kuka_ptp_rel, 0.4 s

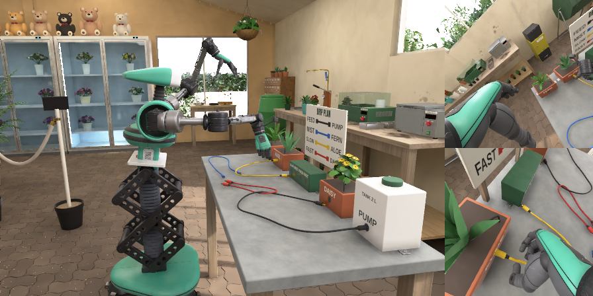R joints 98 23 -94 72 72 -90 149, 634 -104 914, 28 38 -88, -2 -92 -40, 14, tips 17 27 107, 17 68 108, 6 43 74, -10 40 66, -21 40 58. L joints 134 41 -64 83 86 -115 41, 452 206 1361, 0 0 -100, -100 0 0, 96, tips 15 12 123, 21 -106 124, 4 -106 125, -13 -107 122, -28 -104 102. Torso joints 232. Base. Camera 152 -1716 1324, 14 97 -21, 99 -14 -2

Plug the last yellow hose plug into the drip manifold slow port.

R: PTP_REL {A1 3.34, A2 3.46, A3 -7.54, A4 3.94, A5 -6.19, A6 -6.45, A7 7.68}
R: GRIP(13.6)
R: SET_index({index_x 0.3, index_y -0.9, index_z -0.3})
R: SET_little({little_x -0.2, little_y -1.0, little_z 0.7})
L: PTP_REL {A1 0.03, A2 -0.11, A3 -0.04, A4 -0.20, A5 -0.06, A6 0.02, A7 -0.09}
